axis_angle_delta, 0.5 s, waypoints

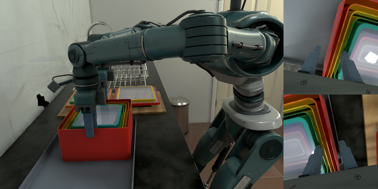R 521 75 111, 0 -1 -100, -2 -100 1, 34. L 527 298 111, 0 1 -100, -2 -100 -1, 42. Base. Camera 394 890 415, -2 -94 -33, -100 3 -3

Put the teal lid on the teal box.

right position: -0.1 0.2 -0.4; rotation: 0.94 -0.07 0.33 0.7; gripper: 3.5
left position: 0.0 -0.4 -0.3; rotation: -0.98 -0.05 -0.18 0.6; gripper: 4.2
